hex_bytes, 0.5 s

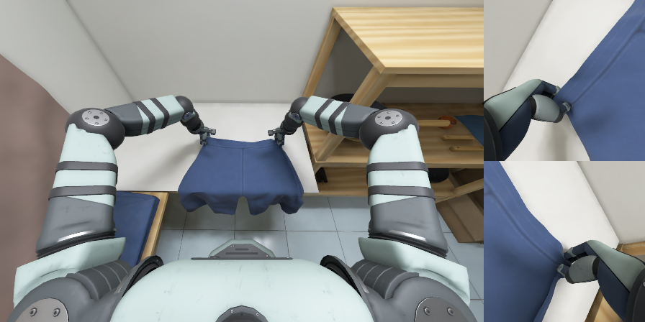R 173 595 472, 4 95 -29, -9 30 95, 0, tips 15 42 101, 20 53 107, 5 50 106, -10 43 103. L -169 592 472, -3 95 -30, -11 -30 -95, 0, tips 14 -44 99, 20 -51 105, 5 -48 105, -10 -43 102. Base. Head 0 57. Camera 625, 0 84 54, 100 0 0

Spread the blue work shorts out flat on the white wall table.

7FE81B7FB800800800FFF8008008008008008008008008008008008007FA7EB7F5811801800FFF800800800800800800800800800800800800800800800800800
